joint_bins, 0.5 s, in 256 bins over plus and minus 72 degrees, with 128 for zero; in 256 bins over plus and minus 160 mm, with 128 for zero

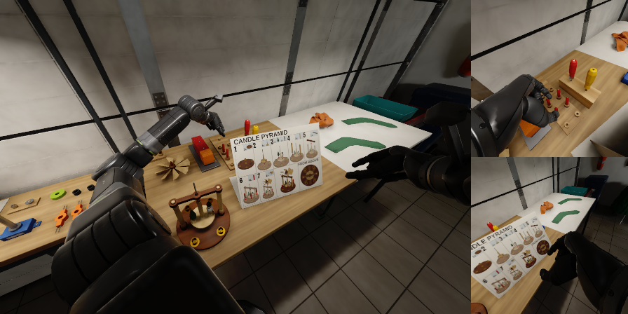R joints 72 23 -50 114 52 -84 89, 466 50 332, 0 64 -77, 100 -1 0, 21, tips 15 21 124, 15 72 126, 6 44 75, -10 40 66, -21 39 59. L joints 11 70 11 95 57 -69 59, 489 566 217, 36 -31 -88, -66 -76 0, 17, tips 15 -24 124, 15 -70 126, 6 -43 74, -10 -40 66, -21 -39 60. Torso joints 342. Base. Head 44 39. Camera 66 67 604, 55 54 -64, 69 -72 -1

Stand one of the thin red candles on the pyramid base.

128 127 127 126 128 128 127 58 128 128 128 128 128 128 128 128 128 128 128 128 128 128 128 130 128 125 126 128 129 127 46 128 128 128 128 128 128 128 128 128 128 128 128 128 128 128 128 137 133 125 128 128
